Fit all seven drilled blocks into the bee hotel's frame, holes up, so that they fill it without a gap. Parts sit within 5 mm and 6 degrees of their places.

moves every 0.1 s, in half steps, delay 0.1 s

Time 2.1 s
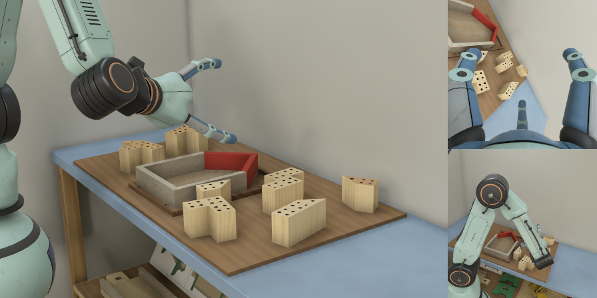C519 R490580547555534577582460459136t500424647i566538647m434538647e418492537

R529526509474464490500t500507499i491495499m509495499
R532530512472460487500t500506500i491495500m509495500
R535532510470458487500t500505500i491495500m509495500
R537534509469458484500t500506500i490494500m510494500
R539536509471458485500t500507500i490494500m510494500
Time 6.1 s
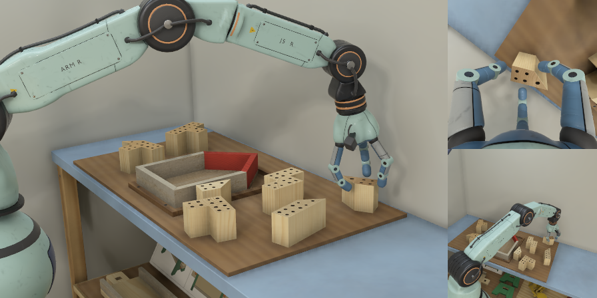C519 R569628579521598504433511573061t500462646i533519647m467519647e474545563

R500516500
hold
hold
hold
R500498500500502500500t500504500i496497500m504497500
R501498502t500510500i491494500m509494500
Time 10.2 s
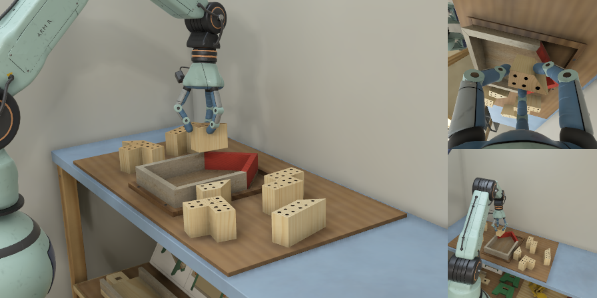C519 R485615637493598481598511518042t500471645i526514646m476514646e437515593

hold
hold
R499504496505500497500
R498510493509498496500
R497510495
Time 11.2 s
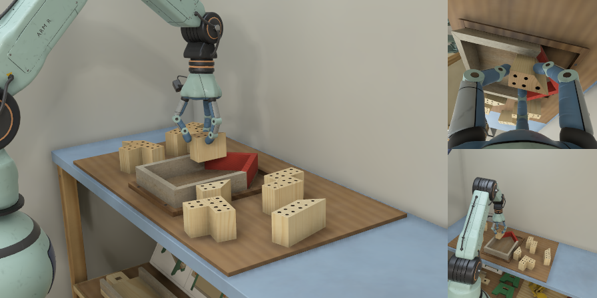C519 R485621637495599485598508519042t500471645i526514646m476514646e437514593

R500514502
R499516504
R499516504
R500514502
R500510500
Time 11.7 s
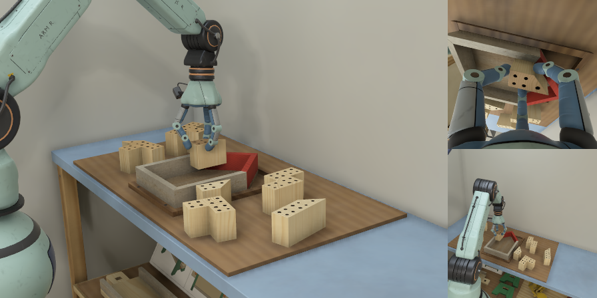C519 R484625638495599485598508519042t500471645i526514646m476514646e438516594

R500510500
R500508500
Rt500511496i483490492m514494494
R500502500t500504499i494497498m505498499
Rt500499500i501500500m499500500
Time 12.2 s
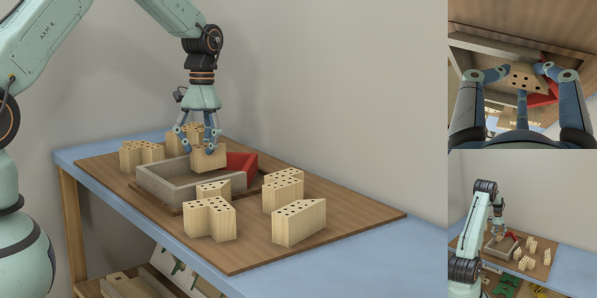C519 R484627638495599485598508519042t500471645i526514646m476514646e439517595

Rt500497500i502501500m497501500
Rt500495500i504502500m496502500
Rt500493500i505504500m493505500
Rt500494501i504503500m494504500
Rt500497501
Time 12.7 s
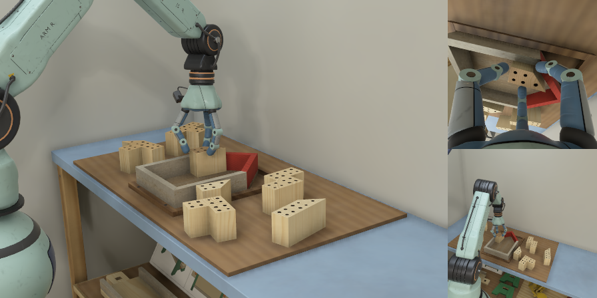C519 R484627638495599485598508519055t500464646i531517646m470517646e439517595

hold
hold
R500482500
R500464502
R499454506503500497500
R497454512508502492500t500495500i504503500m496502500
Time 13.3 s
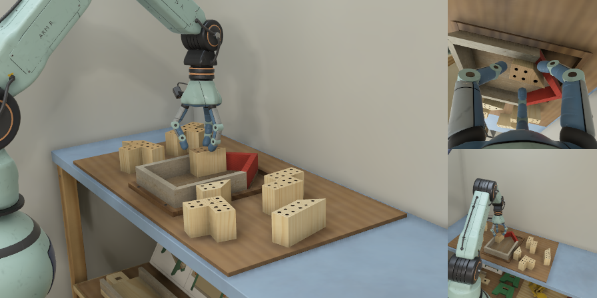C519 R484623638495599485598508519060t500462647i533518646m467519646e438516594

R493466527523508483500
R488480540538512472500
R487492544547518468500
R487498546551522469500
R486500550551528475500
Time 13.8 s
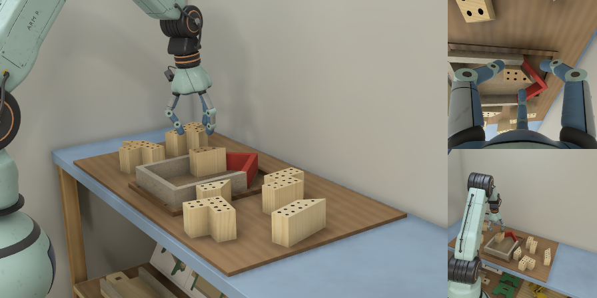C519 R483616646514599510598485510068t500458647i536521646m464521646e429505587

R485500560549534483500
R484500574541544502500
R481502586528550519500
R485502587507548531500
R488502584487542536500
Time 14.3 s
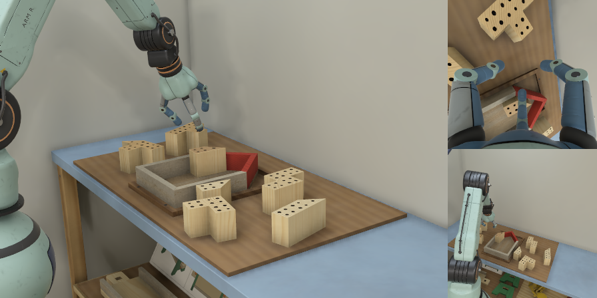C519 R479615665529588536593483467069t500458647i537521646m463521646e425504588

R489504580470534540500
R489508578462526538500
R488516573466514529500
R490524566475506519500
R492530541487502509500
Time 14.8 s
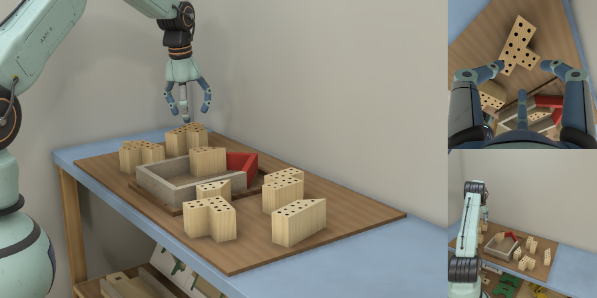C519 R475617685505600507582500443069t500458647i537521646m463521646e431526611

R495530519
R501518506
hold
R502500500500500500500
hold
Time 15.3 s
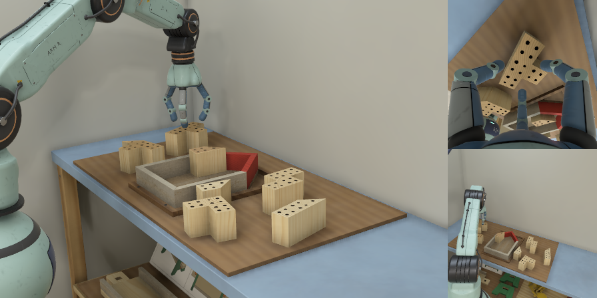C519 R474623691501600501582500442069t500458647i537521646m463521646e433537618

R500500500
R500502500
R498510500
R498522500
R498526500
